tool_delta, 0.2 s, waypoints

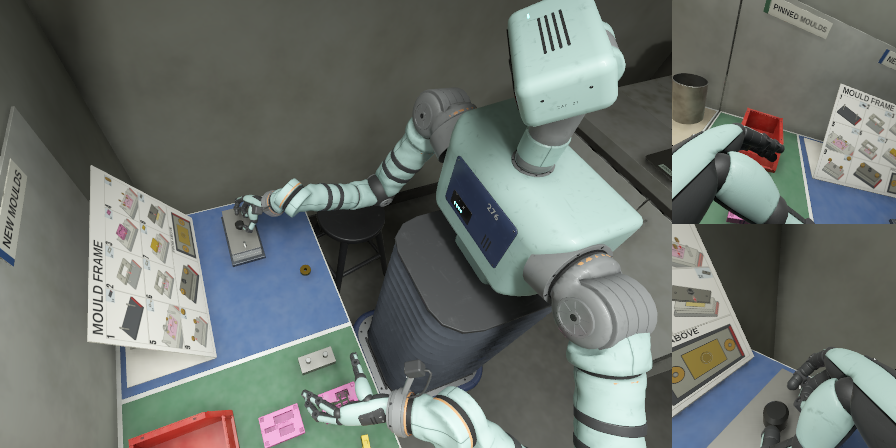R -223 806 585, -53 78 -34, -51 2 86, 26, tips 13 12 90, 13 66 91, 5 36 62. L 21 654 159, -49 44 75, 79 -15 60, 81, tips 13 10 103, 18 -89 104, 3 -89 105. Base. Camera 1682, 4 81 59, 100 -4 0

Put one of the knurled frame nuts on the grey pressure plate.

R509499482500500500498t500501500i500499501m500500501 L500500500500500500500 B500500500
